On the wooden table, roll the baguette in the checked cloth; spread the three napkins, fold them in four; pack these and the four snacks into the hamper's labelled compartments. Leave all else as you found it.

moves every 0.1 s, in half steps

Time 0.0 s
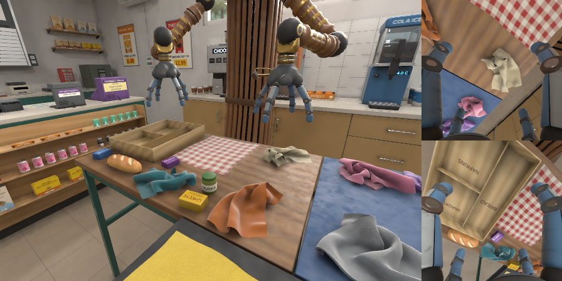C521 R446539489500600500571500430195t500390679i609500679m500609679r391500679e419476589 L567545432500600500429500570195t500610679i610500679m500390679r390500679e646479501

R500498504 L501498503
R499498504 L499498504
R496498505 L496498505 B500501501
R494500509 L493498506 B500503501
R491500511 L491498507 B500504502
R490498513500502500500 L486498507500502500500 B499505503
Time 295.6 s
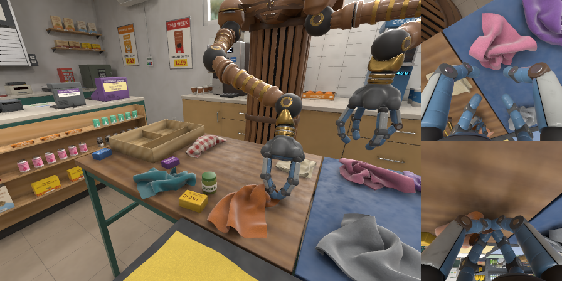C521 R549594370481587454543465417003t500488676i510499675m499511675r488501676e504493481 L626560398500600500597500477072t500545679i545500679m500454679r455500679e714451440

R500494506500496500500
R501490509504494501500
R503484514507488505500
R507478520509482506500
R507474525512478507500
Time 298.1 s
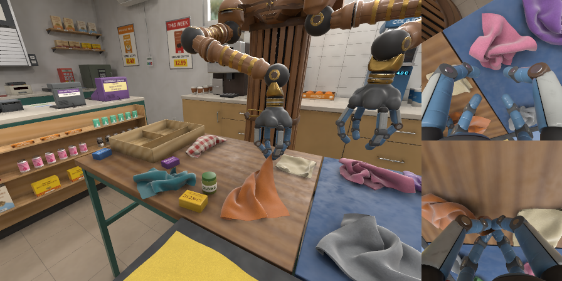C521 R555579410498599483599504511003t500489676i510499675m500511676r489502676e480473484 L626560398500600500597500477072t500545679i545500679m500454679r455500679e714451440

R496498548507470503500
R493498549507470503500
R492498551507472503500
R494498553506472502500
R492498557504474501500
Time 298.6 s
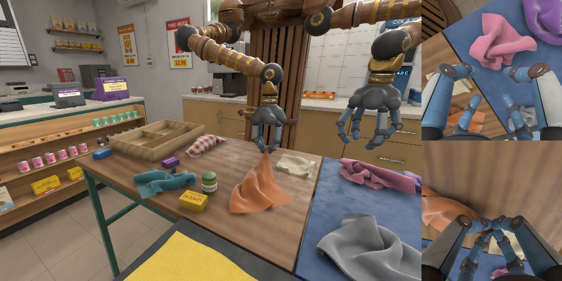C521 R553579424499599489592505539003t500488676i510499675m500512676r489502676e474471487 L626560398500600500597500477072t500545679i545500679m500454679r455500679e714451440

R491498561504474501500e476486512
R489500565504474501500
R488502568503474503500
R485504569501474503500
R487502564502476501500
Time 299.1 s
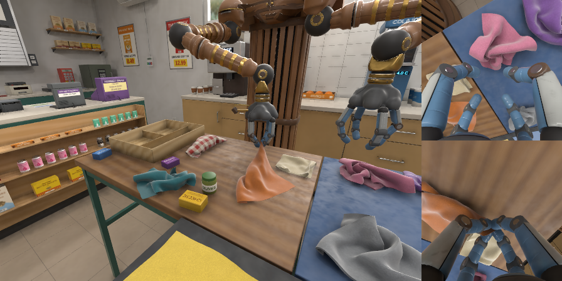C521 R551580442500600490579506561003t500488676i510499675m501512676r489503675e465468492 L626560398499600500597500477072t500545679i545500679m500454679r455500679e714451440

R488502558502480501500e482492512
R492502542502486501500e491490505
R496500526502492501500
hold
hold
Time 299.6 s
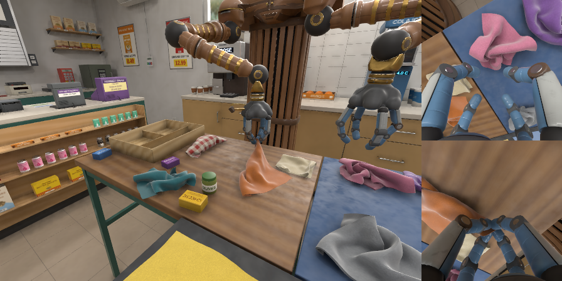C521 R549580451500600491571506570004t500488676i510499675m501512676r489503675e462466494 L626560398500600500597500477072t500545679i545500679m500454679r455500679e714451440

R499498502
R499498504
hold
hold
hold
L490500504
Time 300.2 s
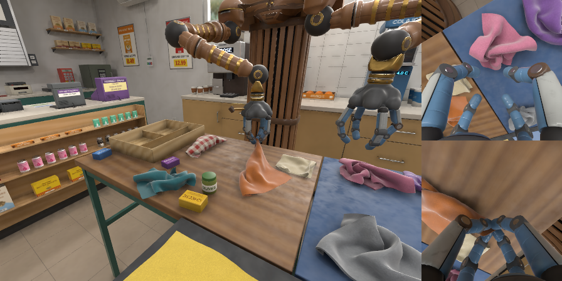C521 R549580451500600492572506570004t500488676i510499675m501512676r489503675e462466494 L626560398500600500597500477072t500545679i545500679m500454679r455500679e714451440

L474500505
L454502507
L434506508501498498500
L419512508501496498500e441526444
L412514510500496500500e434526443
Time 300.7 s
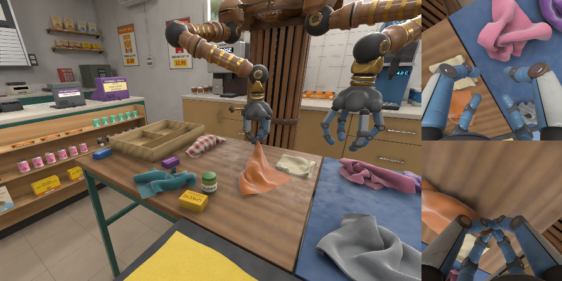C521 R549580451500600492572506570004t500488676i510499675m501512676r489503675e462466494 L612562399500600500598500478072t500545679i545500679m500454679r455500679e704455430

L414516511e433526447
L418518510497498501500
L425520511497496501500
L427522510500496500500
L430522508
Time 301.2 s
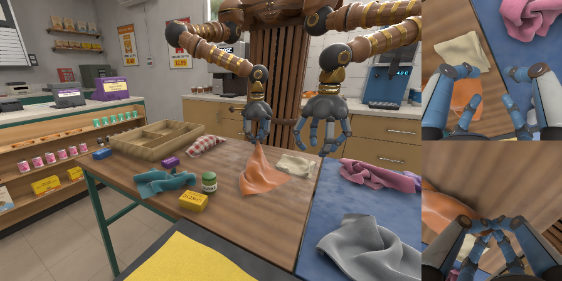C521 R549580451500600492572506570004t500488676i510499675m501512676r489503675e462466494 L590568401501600500598500481072t500545679i545500679m500454679r455500679e686463418

L434524510499498502500
L435530511e437532475
L435536511e434532476
L436540509e433538479
L441542508e438538484
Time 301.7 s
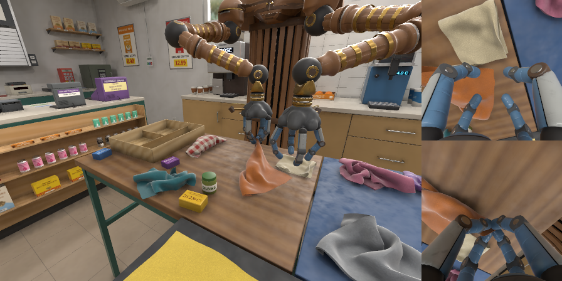C521 R549580451500600492572506570004t500488676i510499675m501512676r489503675e462466494 L571578404500600500598500482072t500545679i545500679m500454679r455500679e669472412

L449540508
L460538508
L476534506
L490530504
L497524503
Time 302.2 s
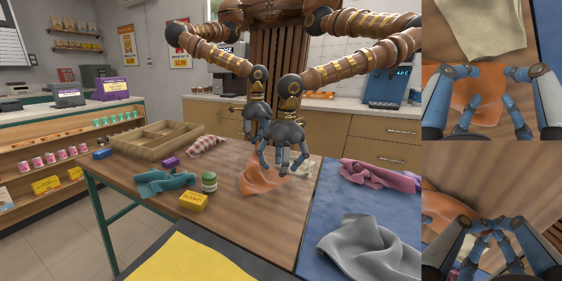C521 R549580451500600492572506570004t500488676i510499675m501512676r489503675e462466494 L562589404500600500598500482072t500545679i545500679m500454679r455500679e659480410

L499522502
L499520502
L501518503
L501514503
L499512502
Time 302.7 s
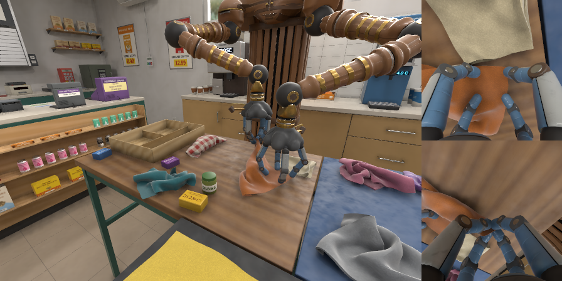C521 R549580451500600492572506570004t500488676i510499675m501512676r489503675e462466494 L562595404500600500598500482072t500545679i545500679m500454679r455500679e658484411

L499506504
L500502504
hold
hold
L499502504r501500500
L497502503t500494498i492500498m500508498r509500497
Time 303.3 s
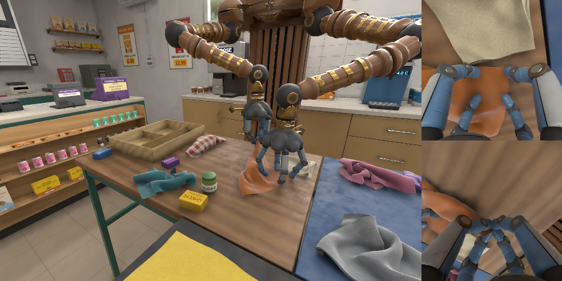C521 R549580451500600492572506570004t500488676i510499675m501512676r489503675e462466494 L562596404500600500598500482071t500545679i544500679m500454678r455500679e658485411

Lt500488496i484500495m500516495r518500494
L497502503t500485494i478500491m500522492r522500491
L497500503t500488496i483500493r517500493
L497498503t500494499i492500498m500508498r507500498
Lt500509506i513500508m500488508r487500508
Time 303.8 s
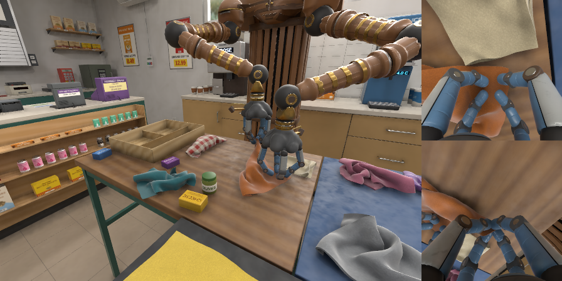C521 R549580451500600492572506570004t500488676i510499675m501512676r489503675e462466494 L561596405500600500598500482033t500529674i523500671m500476672r478500671e657485411

L497498503t500506506i510500509m500490508r489500509
L497498503t500503504i507500506m500494506r493500506
L499500504t500499502i499500502m500502501r501500502
L499502504t500501500i500499500m500501500r500500501
L497504503t500494497i491500496m500510496r509500496
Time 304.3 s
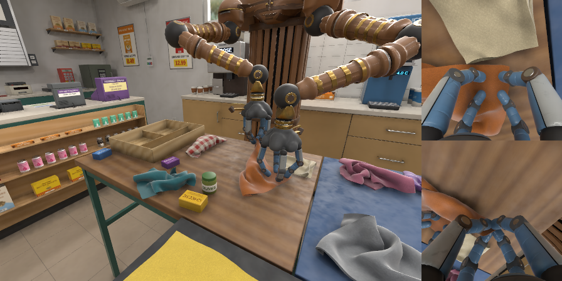C521 R549580451500600492572506570004t500488676i510499675m501512676r489503675e462466494 L561596405500600500598500482044t500532678i530500678m500469679r470500678e657485411

L496504505t500488495i482500492m500517492r517500492
L496502505t500485494i479500490m500520490r520500490
Li486500493r514500493
L497498503i493500497m500508497
Lt500497499i496500499r504500499
